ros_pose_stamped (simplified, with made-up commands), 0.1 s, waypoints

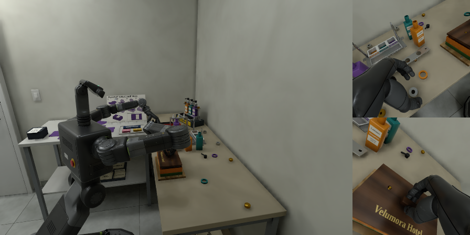R 431 -194 98, 2 -1 -100, 82 -58 2, 10, tips 15 35 124, 23 60 125, 7 60 125, -10 43 56, -22 41 51. L 588 143 143, -29 -18 -94, -68 73 7, 50, tips 15 -14 125, 24 -79 125, 6 -79 125, -10 -40 66, -21 -39 60. Base. Camera -337 -991 719, 69 65 -32, 69 -73 0
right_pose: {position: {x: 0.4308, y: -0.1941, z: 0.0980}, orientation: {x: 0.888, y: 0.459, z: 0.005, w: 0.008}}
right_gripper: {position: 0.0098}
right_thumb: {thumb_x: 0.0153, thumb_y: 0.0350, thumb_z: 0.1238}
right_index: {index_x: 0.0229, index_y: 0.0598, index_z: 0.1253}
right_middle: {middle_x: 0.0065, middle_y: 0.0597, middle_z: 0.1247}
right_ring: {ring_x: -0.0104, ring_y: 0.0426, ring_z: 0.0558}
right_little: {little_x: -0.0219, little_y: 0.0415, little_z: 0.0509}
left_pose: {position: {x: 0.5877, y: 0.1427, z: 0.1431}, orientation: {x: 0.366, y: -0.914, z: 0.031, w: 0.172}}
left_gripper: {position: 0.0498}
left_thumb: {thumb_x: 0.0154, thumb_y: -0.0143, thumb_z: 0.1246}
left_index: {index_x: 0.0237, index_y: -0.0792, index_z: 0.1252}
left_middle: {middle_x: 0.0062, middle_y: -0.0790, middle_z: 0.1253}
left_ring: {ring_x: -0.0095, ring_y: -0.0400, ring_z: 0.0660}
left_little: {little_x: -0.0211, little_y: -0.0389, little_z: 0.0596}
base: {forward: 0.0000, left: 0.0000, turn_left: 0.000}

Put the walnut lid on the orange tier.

right_pose: {position: {x: 0.4310, y: -0.1938, z: 0.0980}, orientation: {x: 0.888, y: 0.459, z: 0.006, w: 0.008}}
right_gripper: {position: 0.0000}
right_thumb: {thumb_x: 0.0193, thumb_y: 0.0674, thumb_z: 0.1077}
right_index: {index_x: 0.0212, index_y: 0.0437, index_z: 0.1187}
right_middle: {middle_x: 0.0056, middle_y: 0.0438, middle_z: 0.1167}
right_ring: {ring_x: -0.0106, ring_y: 0.0428, ring_z: 0.0554}
right_little: {little_x: -0.0211, little_y: 0.0406, little_z: 0.0518}
left_pose: {position: {x: 0.5877, y: 0.1430, z: 0.1431}, orientation: {x: 0.370, y: -0.913, z: 0.037, w: 0.170}}
left_gripper: {position: 0.0493}
left_thumb: {thumb_x: 0.0152, thumb_y: -0.0141, thumb_z: 0.1246}
left_index: {index_x: 0.0236, index_y: -0.0793, index_z: 0.1251}
left_middle: {middle_x: 0.0062, middle_y: -0.0799, middle_z: 0.1252}
left_ring: {ring_x: -0.0096, ring_y: -0.0400, ring_z: 0.0653}
left_little: {little_x: -0.0209, little_y: -0.0389, little_z: 0.0596}
base: {forward: 0.0000, left: -0.0004, turn_left: 0.001}
